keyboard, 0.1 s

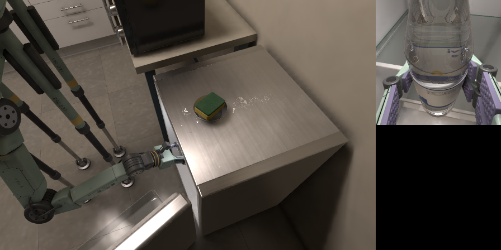R -55 854 443, 76 45 46, 51 0 -86, 59. Camera 1491, -5 83 56, 100 6 0

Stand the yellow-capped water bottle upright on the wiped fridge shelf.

> d21 f3 w9 x7
